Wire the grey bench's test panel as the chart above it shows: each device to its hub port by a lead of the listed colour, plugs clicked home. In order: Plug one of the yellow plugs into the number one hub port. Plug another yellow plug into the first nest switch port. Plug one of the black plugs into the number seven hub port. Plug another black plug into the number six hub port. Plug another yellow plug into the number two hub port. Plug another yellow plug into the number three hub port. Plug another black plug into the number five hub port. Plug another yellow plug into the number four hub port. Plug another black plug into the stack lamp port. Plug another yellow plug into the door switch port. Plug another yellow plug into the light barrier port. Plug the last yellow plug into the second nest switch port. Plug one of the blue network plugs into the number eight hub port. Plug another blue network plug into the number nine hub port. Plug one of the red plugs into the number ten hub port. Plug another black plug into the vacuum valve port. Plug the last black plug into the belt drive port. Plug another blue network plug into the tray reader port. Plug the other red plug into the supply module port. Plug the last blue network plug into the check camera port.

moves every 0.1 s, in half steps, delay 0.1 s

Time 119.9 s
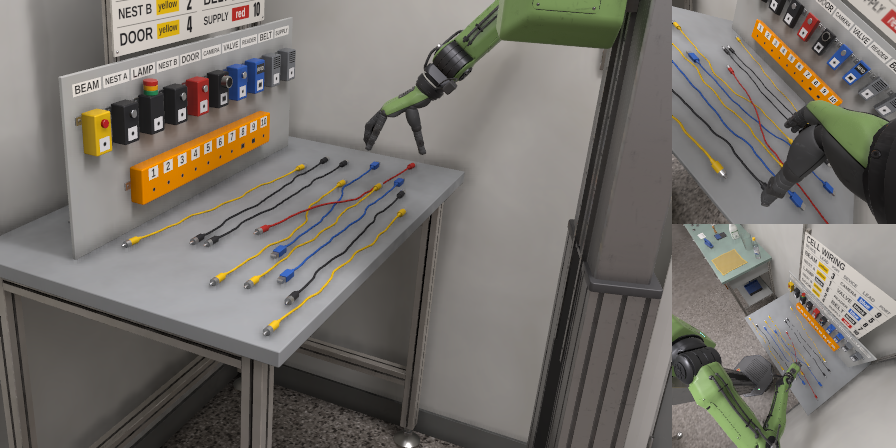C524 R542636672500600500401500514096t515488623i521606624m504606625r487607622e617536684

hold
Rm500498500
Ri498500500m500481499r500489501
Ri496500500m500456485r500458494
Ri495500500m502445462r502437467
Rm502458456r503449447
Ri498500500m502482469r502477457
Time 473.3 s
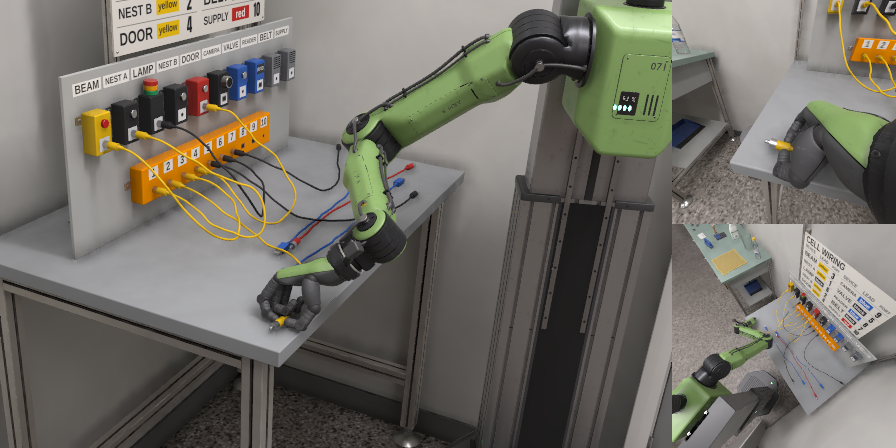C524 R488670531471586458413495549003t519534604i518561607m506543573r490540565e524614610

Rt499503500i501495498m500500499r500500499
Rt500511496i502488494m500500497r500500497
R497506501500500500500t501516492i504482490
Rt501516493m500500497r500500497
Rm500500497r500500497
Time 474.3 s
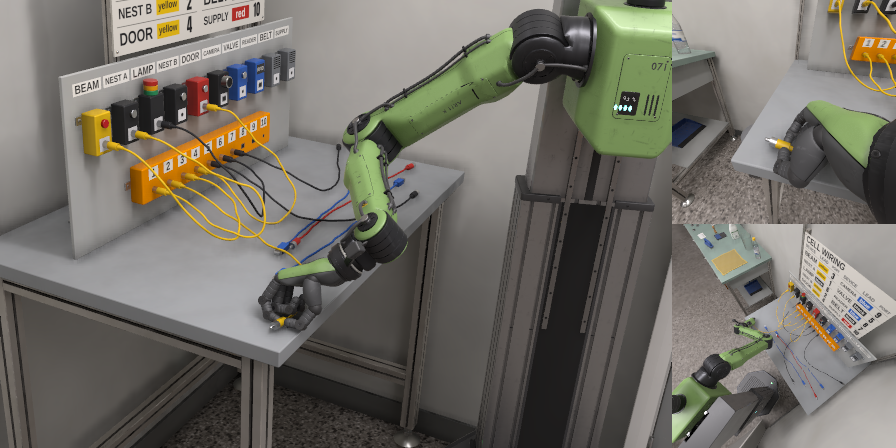C524 R488670531471586458413495549000t519537604i519559606m506544566r490540559e524614610

R496486500503500503500m500501498r500501498
R498466499504502508500
R501448498505504510500t500511494i502488493m500501498r500501499
R498434493507508511500t499506497i501492496m500501498r500501498
R492426486507512511500t499505498i501493497
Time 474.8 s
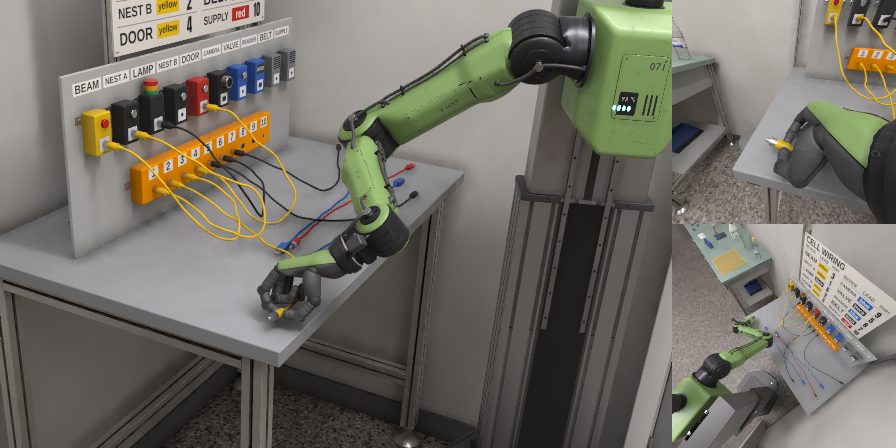C524 R487663531466586461414489550000t519537605i518559607m506545563r490542556e522611608

R489426483507516509500t500506497r500501499
R488432485506516507500t501506497
R493446489502514505500t501507496
R494460493501510503500t501506497
R497476497501506503500
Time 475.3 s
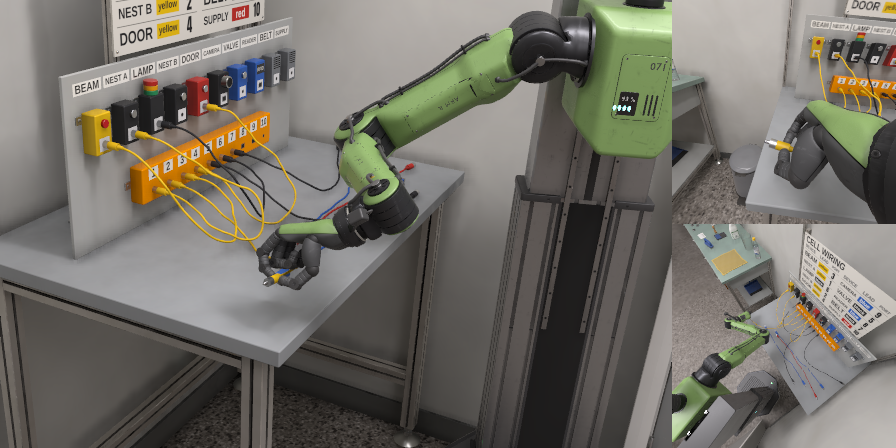C524 R485646527456585470422481560001t518536605i518559607m506545562r490543555e520611600

hold
hold
hold
R500498500
R500492500e501492498
R500478500e501478498
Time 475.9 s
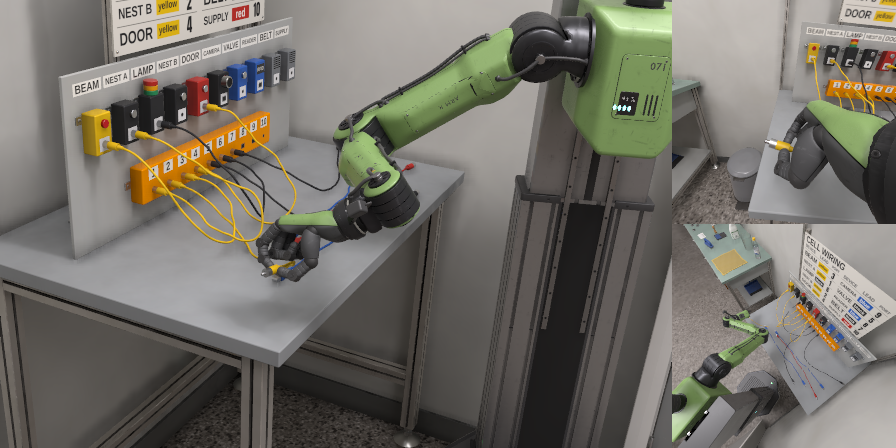C524 R484644527455585471423480561001t518536605i518559607m506545562r490543555e520610599

R500460500e501464498
R502446501e499454497
R502444501e499452497
R500450500e501452498
R499452502e500454500
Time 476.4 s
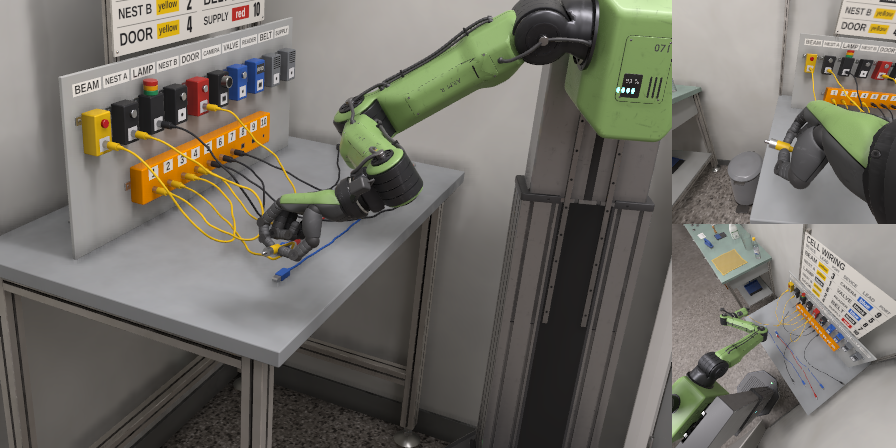C524 R484633527455584471423480561001t518536605i518559607m506545562r490543555e520599599

R499452502e500454500
R499452502e500454500
R500454500e500456500
R500464500e504458501
Re504476501
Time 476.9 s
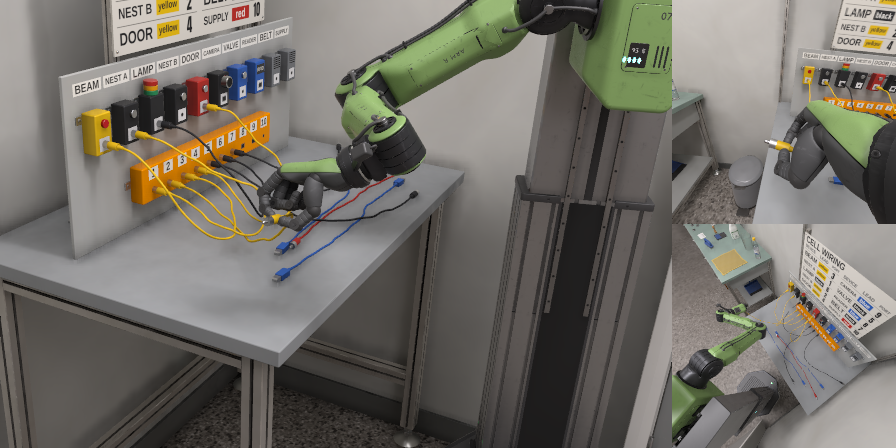C524 R484620527455584471423480561001t518536605i518559607m506545562r490543555e520587599

hold
R502500501
hold
hold
hold
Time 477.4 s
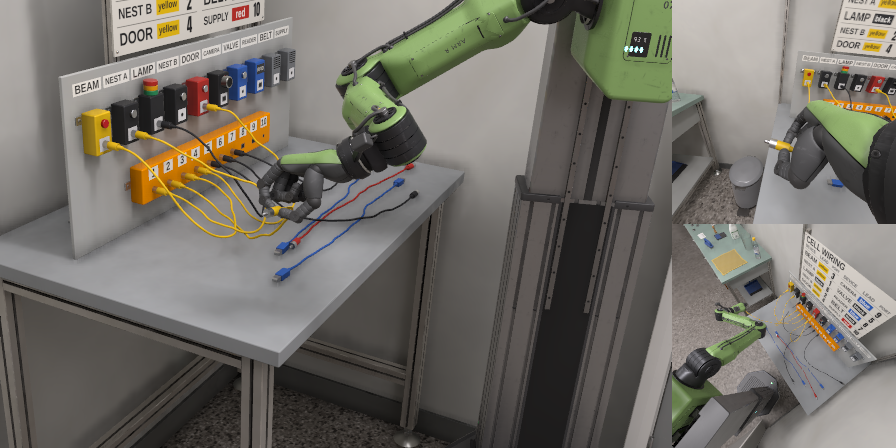C524 R484620527455584471423480561001t518536605i518559607m506545562r490543555e520586599

B500500496
B500500488
B500500476
R499500502 B500500465
B500500455
B500500445
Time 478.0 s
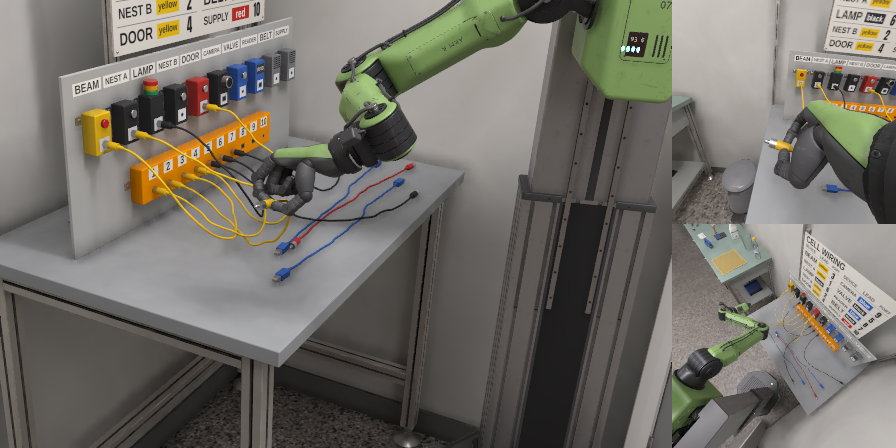C524 R479620539453584474428480566001t518536605i518559607m506545562r490543555e520586610

B500500436
R499500502500502500500 B500500429
B500500424
B500500419
R502498501t502506497i501494497 B500500417
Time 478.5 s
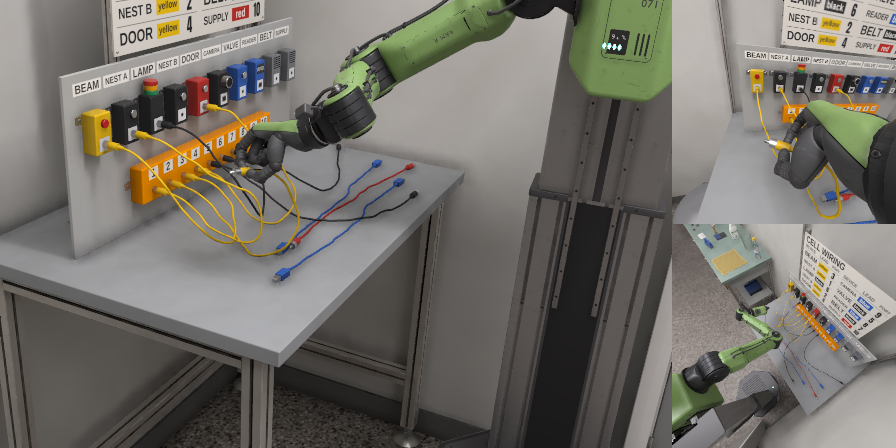C524 R466620583448585488449480584001t518536605i518559607m506545562r490543555e524586638

B500500416
Rt502508497i502492497 B500500416
B500500419
B500500422
B500500428
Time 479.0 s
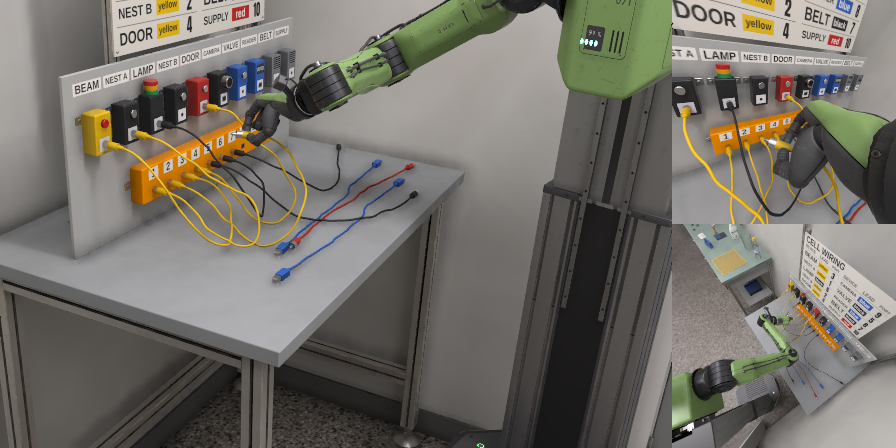C524 R467620633447584504476480595001t520536605i519559608m506545562r490543555e538586669

B500500434
B500500443
B500500451
B500500462
R499498497 B500500473
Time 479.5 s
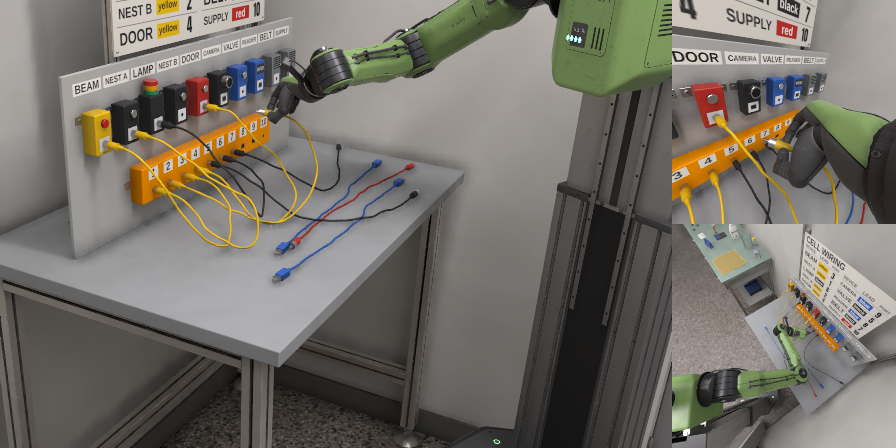C524 R475620664448584514494480598001t520536605i519559608m506545562r490543555e553586687

B500500484
R500500496
hold
R501500498500498500500
hold
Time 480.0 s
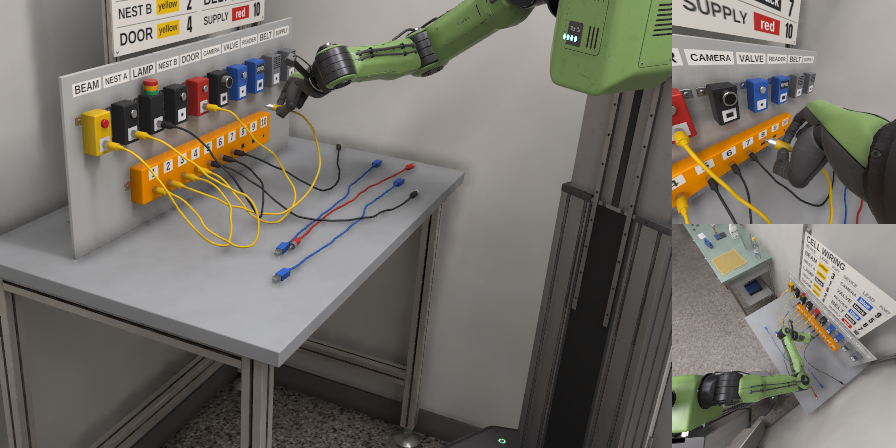C524 R477620670449585516498481598001t520536605i519559608m506545562r490543555e555586689

R500498500500500500500i500491495
hold
hold
hold
hold
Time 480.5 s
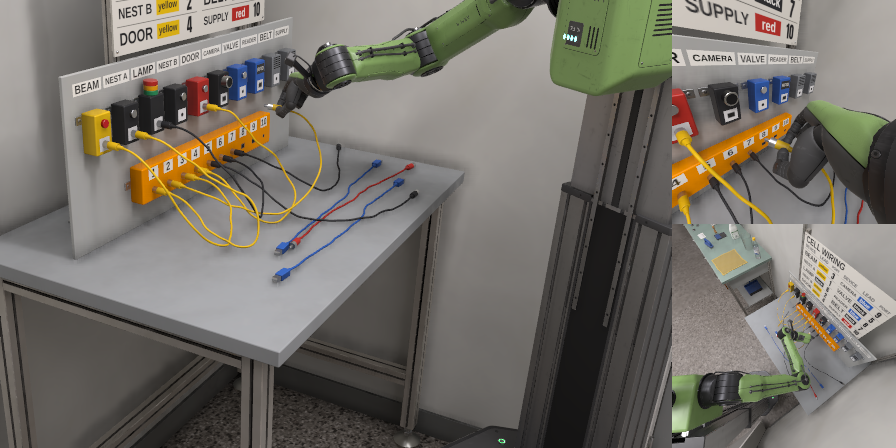C524 R477619669449585515497480598001t520536605i518559608m506545562r490543555e555586689

R501500498497504503500
R502502494493508508500
R503504486487512512500
R500504477482514515500
R489502455473514516500
R476502432465514515500
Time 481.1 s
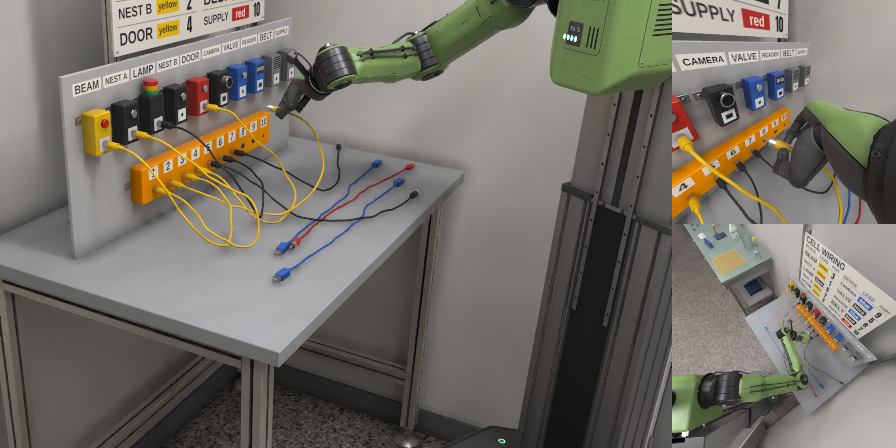C524 R477620666443581511507491599001t520536605i518559608m506545562r490543555e554590685

R459498410460514511500
R444496398457514506500t500509496i502490494r500500501
R430494402460516498500t501511495i503488493m500500501
R421496413465518491500t501513493i503487492
R419494436473516486500t501515492i502485491
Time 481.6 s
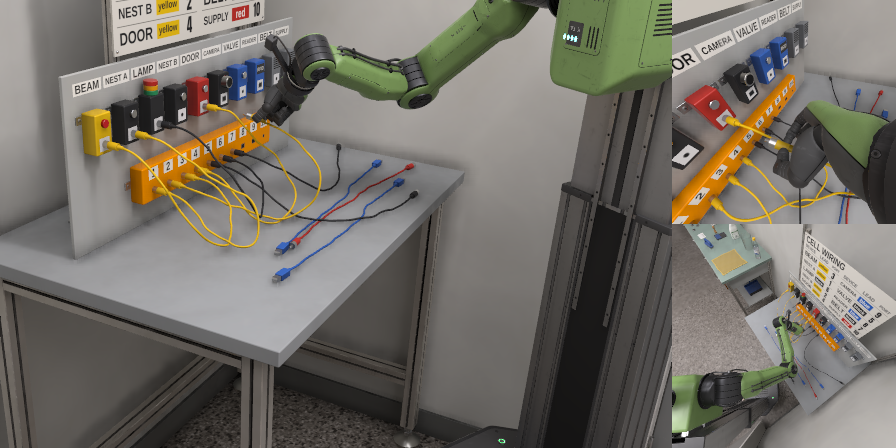C524 R463619643439579492521526594001t520536606i520559608m506545563r490543556e542599658

R422494456478514483500t502517490i500483488
R432494477485510484500i499483488
R443496492488508487500t503517489
R456496505493506491500i503484490
R464498510495504496500
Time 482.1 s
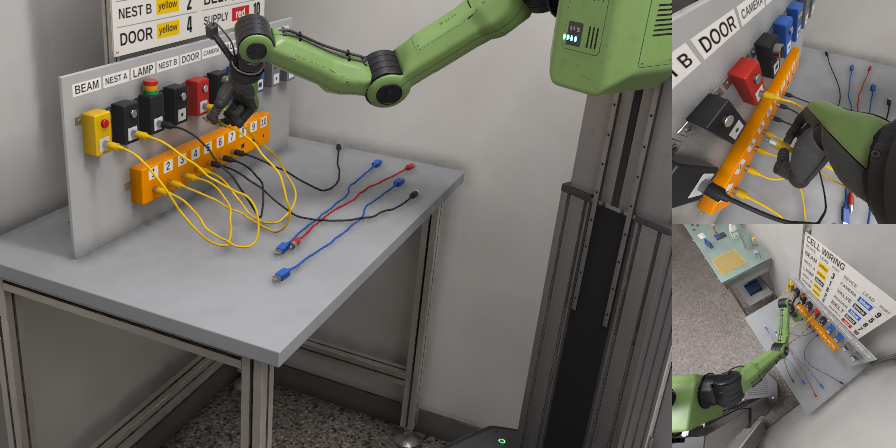C524 R444619634449585485536537586000t519537605i518558607m506545563r490543556e527588641

R472498513
R479500511497500501500t502515491i503485491
R486500508t501511495i502489494m500500499r500500499
Rt501507497i501493496
R500498500
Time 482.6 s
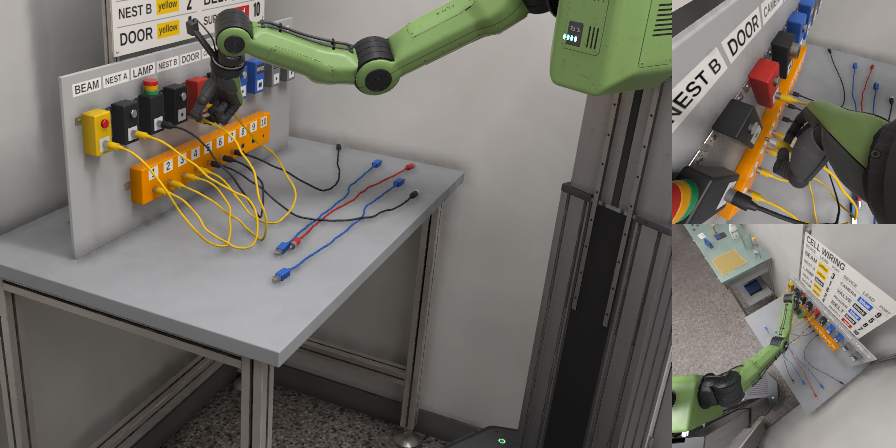C524 R439619637449584483536539585001t520536606i518559607m506545562r490543555e524584640

hold
hold
hold
hold
hold
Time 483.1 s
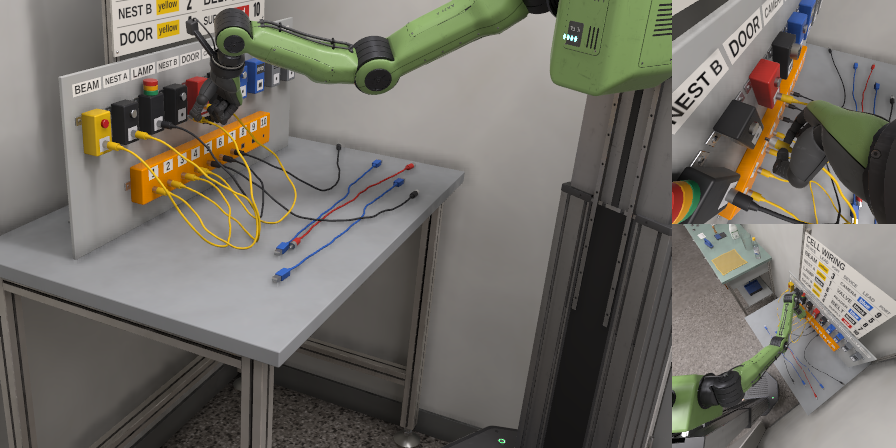C524 R439618637449584483536539585001t520536606i518559607m506545562r490543555e525584640

hold
hold
hold
R499500502501496498500
R499498504501494496500
R496498505502492494500
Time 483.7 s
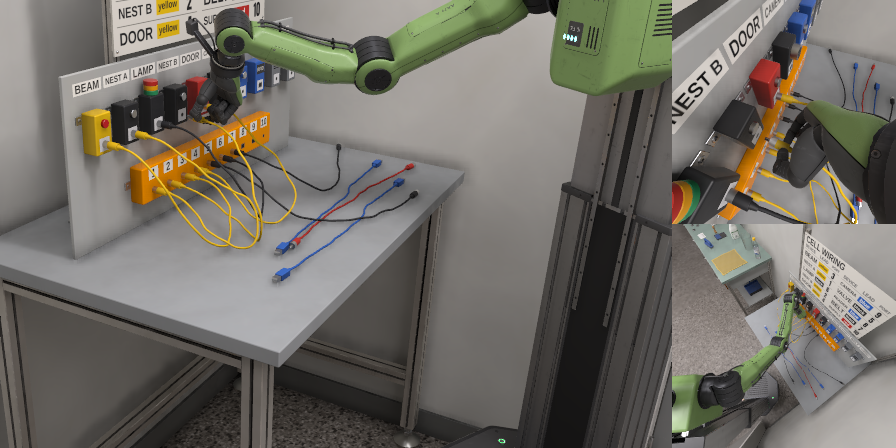C524 R439618637450585483535538586001t520536606i518559607m506545562r490543555e524584640

R493498506500494494500
R492500505499496497500
R490500503
R492500504
R492498504
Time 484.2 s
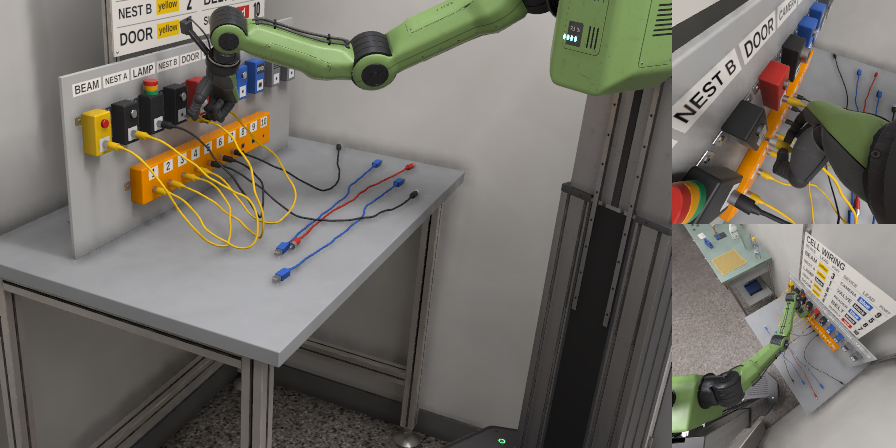C524 R437619638453586481533537587001t520536606i518559607m506545562r490543555e523581639

R494500504
R495500502499500502500
R495500502t501509496i502491496r500500501
Rt501510495i502490495m500500501
Rt501512493i502488493
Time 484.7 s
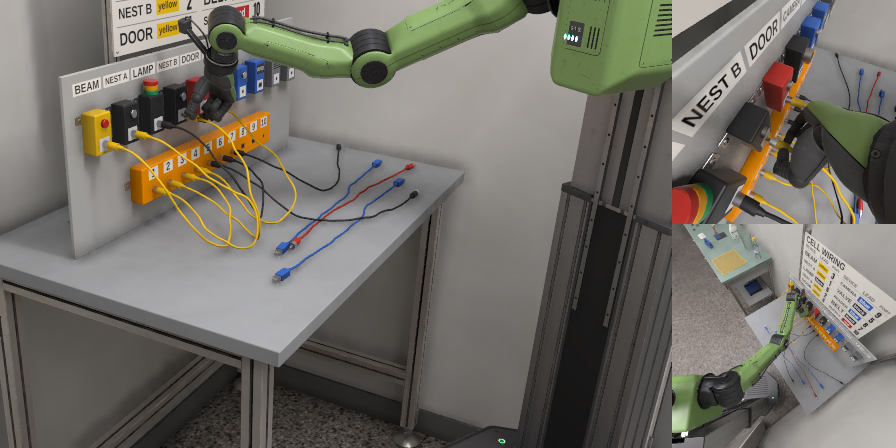C524 R436618639452586481533538587001t519536606i518559607m506545562r490543555e522581639

Rt502514492i503486492
Rt502517490i503484490
R495498502
R490498505t502517490i503483490
R487498506497500501500i503483489
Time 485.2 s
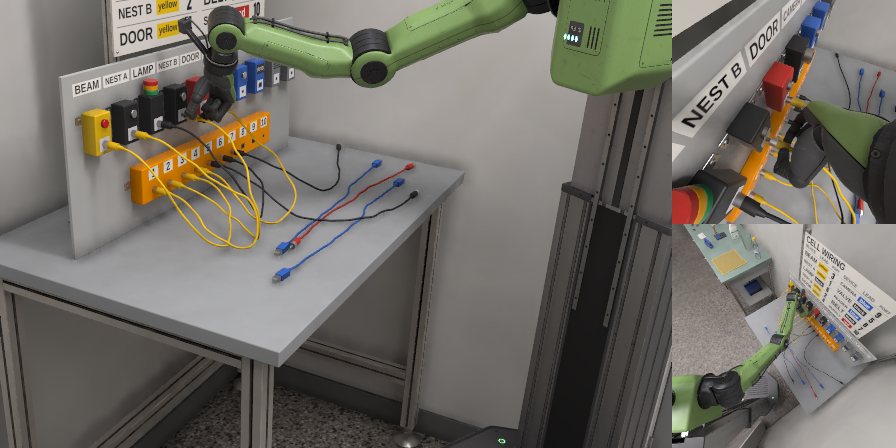C524 R436618639452586481533538587000t519537605i520559607m506545563r490543556e522580639

R485498505
R485500505
R485500507
R482498508
R481498510497500501500
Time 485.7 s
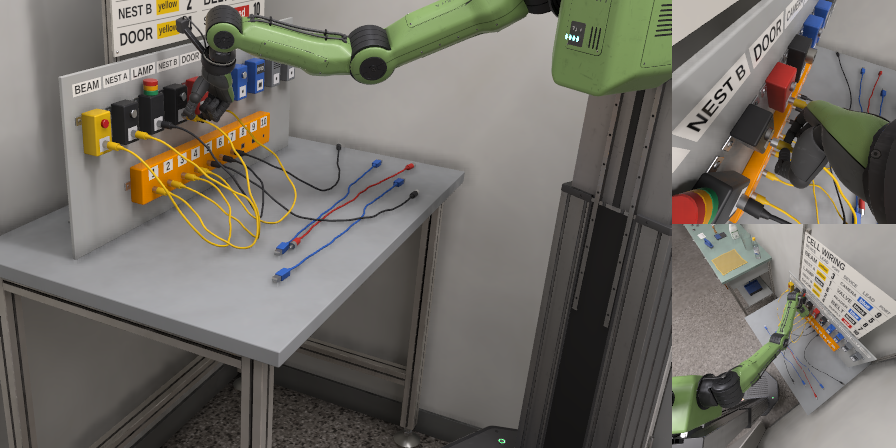C524 R435618639452585480533539586000t517537605i518559607m506545563r490543556e521579639

hold
hold
R492502504500498500500
R497502501
hold
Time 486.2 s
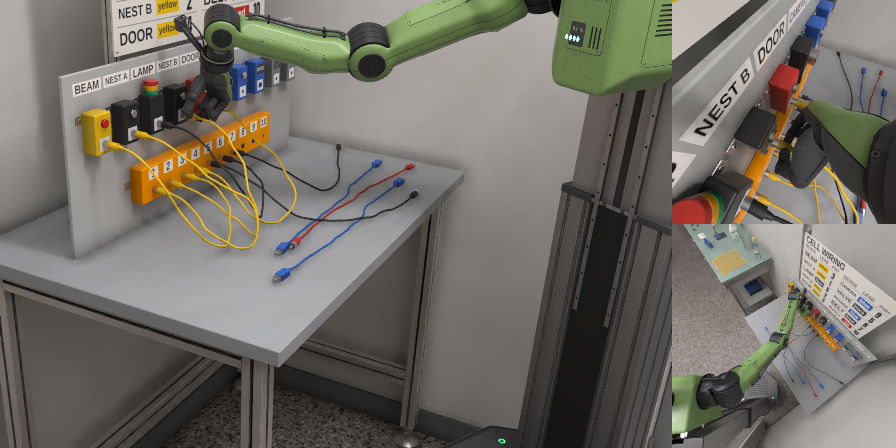C524 R434618640452585479533539586000t518537605i518559607m506545563r490543556e521579639

R497502503500500500500
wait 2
Rt501509496i502491496
Rt499500500i500499500
Rt500498500i500501500
Rt500498500i499502500
hold
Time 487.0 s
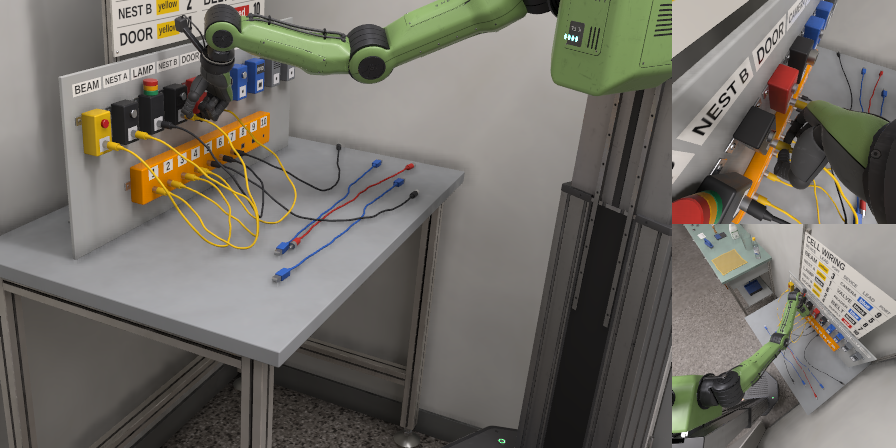C524 R434618640452585480533539586003t518535605i518560607m506545563r490543556e521579639

hold
R504496501501500498500
R510488502
R516480502503500497500t501500500
R525472503505500498500
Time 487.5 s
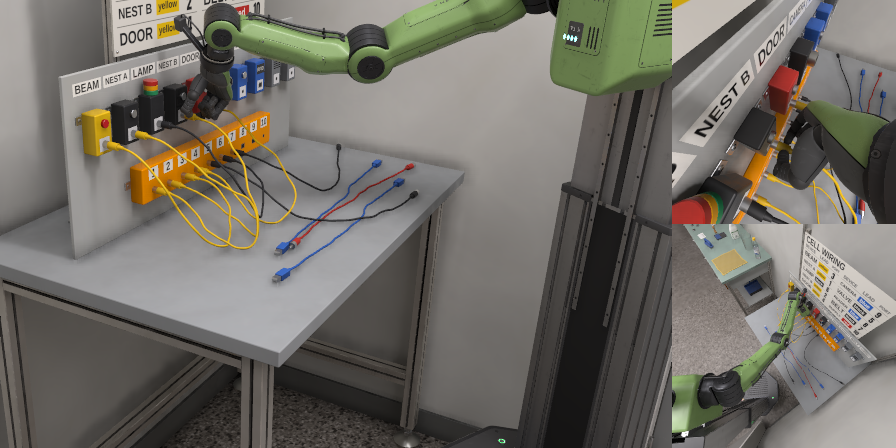C524 R435617640453586480533538586005t518534605i518561607m506545563r490543556e522579640

R530470498506500500500t500499500i500501500m500499505r500498504
R535480492507498505500t499498501m500500506r500497506
R539490487508496512500t499495501i500504500m500500506r500497507
R544500484508494518500m500500506r500499506
R552504485507494522500t499497500m500499505
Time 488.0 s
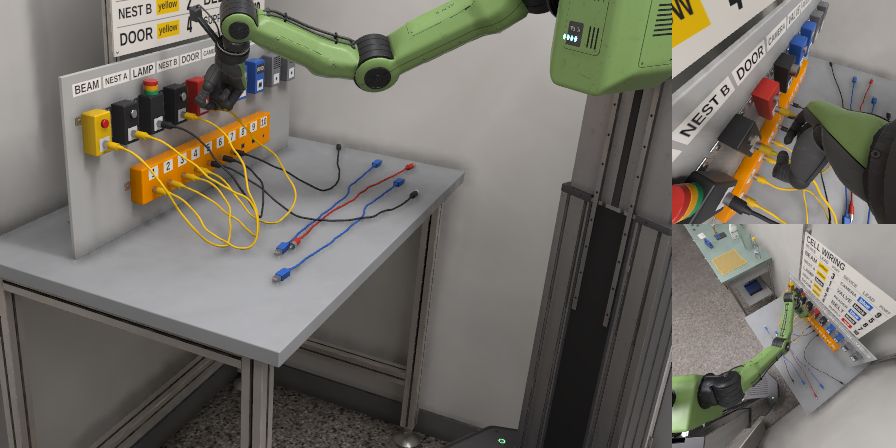C524 R444612639449585485530534589009t518530606i518564607m506545569r490540563e528588646

R562508489507492522500
R573510499508490524500m500499502r500500501
R582512513511490523500
R590514527513490522500
R596514540517488517500
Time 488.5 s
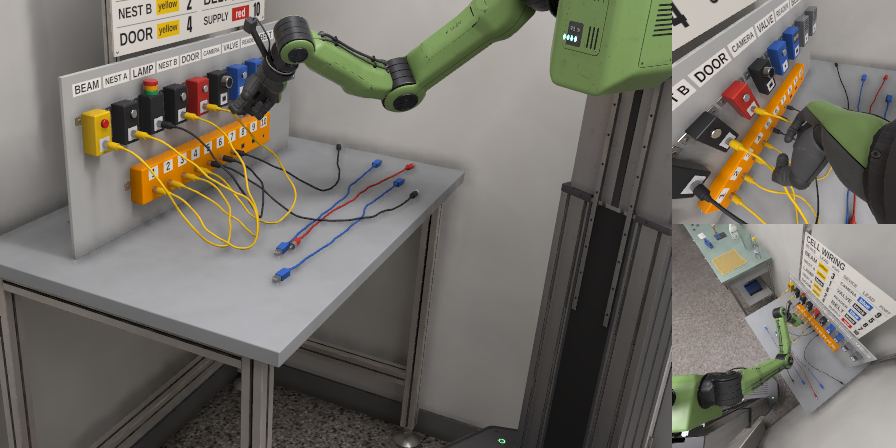C524 R461614639433574488516530594011t517529606i518565608m506543574r490540566e546599664

R598514547519486511500
R590512546521488508500
R575510540518488502500
R560510535517490500500
R545508527513492499500
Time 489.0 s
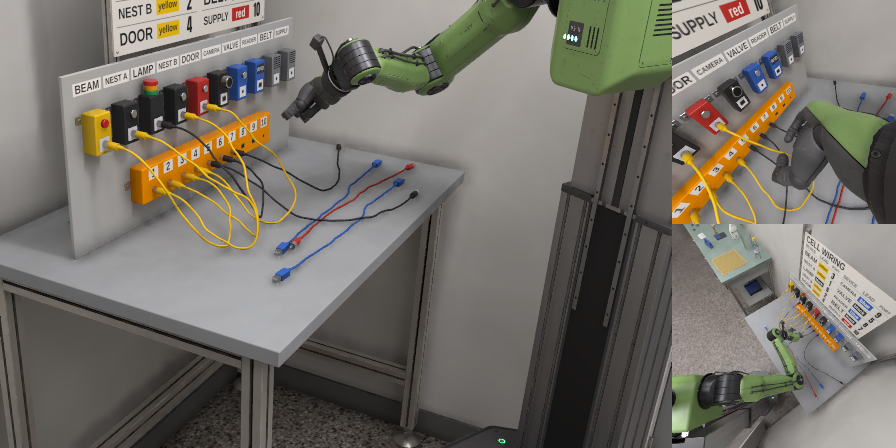C524 R484616650428569491503515599011t517529606i518565608m506543574r490540566e560591688

R532504518510496497500
R518502509505498498500
R508502503
hold
hold
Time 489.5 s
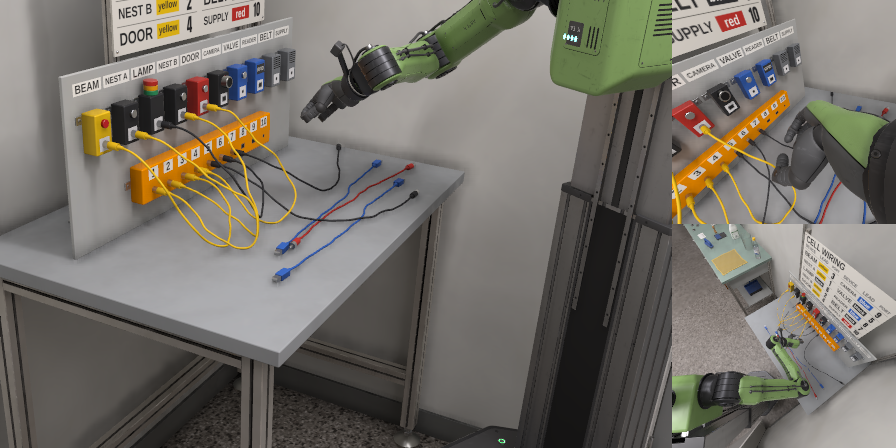C524 R490617653429571493500510600011t517529606i518565608m506543574r490540566e562587692

B500500501
B500500510
B500500527
B500500546
B500500559
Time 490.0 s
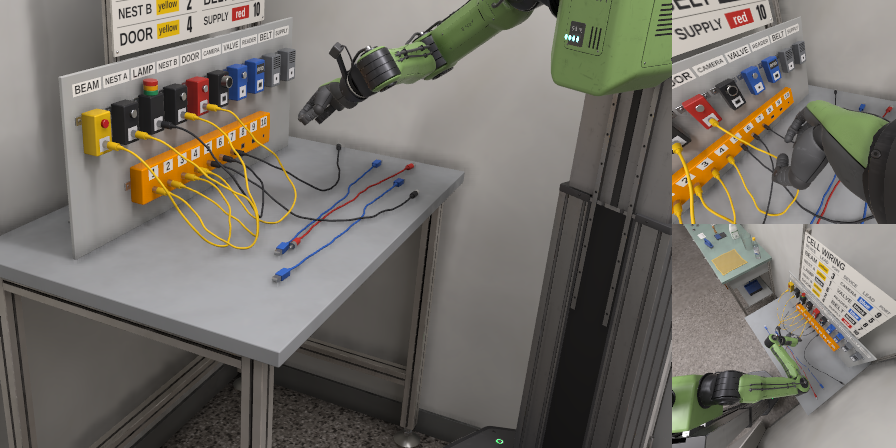C524 R487618644430571489494510599011t517529606i518565608m506543574r490540566e556588687

R498498495500498500500 B500500566
B500500566
B500500557
R501500503 B500500544
B500500525
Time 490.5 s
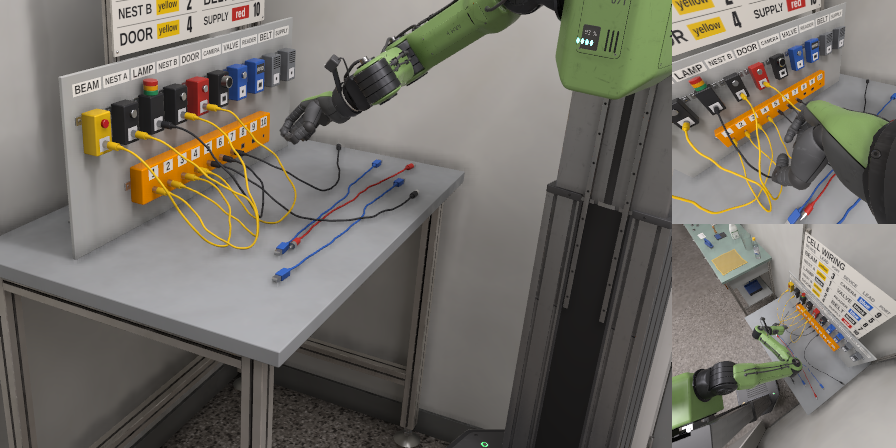C524 R482617611434571474472509596011t517529606i518565608m506543574r490540566e541587669

B502500508
R501500503500502500500 B510500499
R501500503 B520500498
B532500499
B542500500
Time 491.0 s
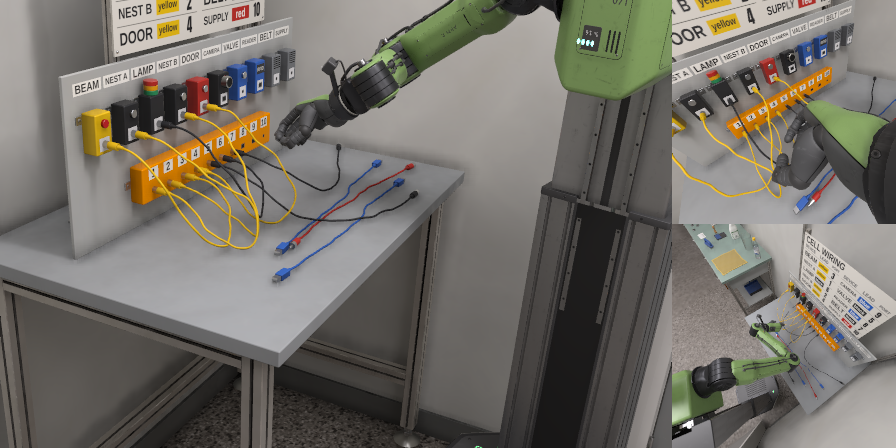C524 R478617605434570473472510595011t517529606i518565608m506543574r490540566e536587662

B551500500
B558500500
B564500499
B568500499
B570500499
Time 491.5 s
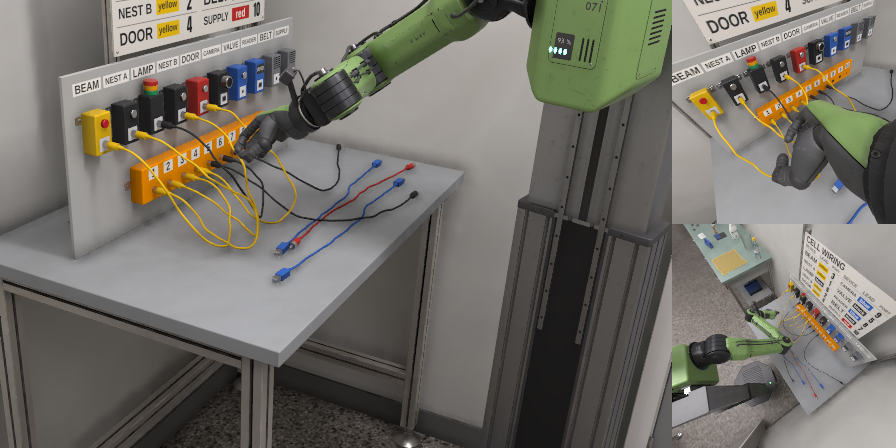C524 R459617581434570474472510595011t517529606i518565608m506543574r490540566e517587638

B571500500
B571500500
B568500500
B562500499
B556500499
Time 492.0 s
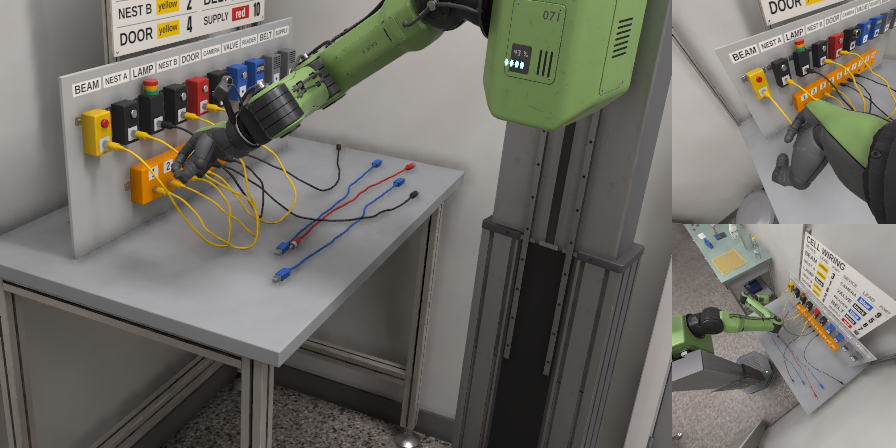C524 R437618553434571474472509596011t517529606i518565608m506543574r490540566e495587611

B548500500
B540500500
B529500500
B518500500
B507500499
